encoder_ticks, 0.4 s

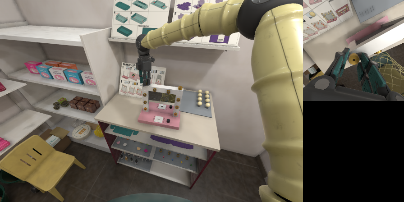R joints 128 6 48 79 138 69 106, 813 85 289, 0 0 -100, -84 -54 0, 33. Torso joints 677. Base. Camera 135 6 676, 78 4 -63, 5 -100 0
3504,2114,2595,2945,3620,2836,3255,33,677,0,0,2048

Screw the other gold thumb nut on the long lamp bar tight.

3442,2160,2701,2944,3509,2897,2731,33,677,0,0,2048
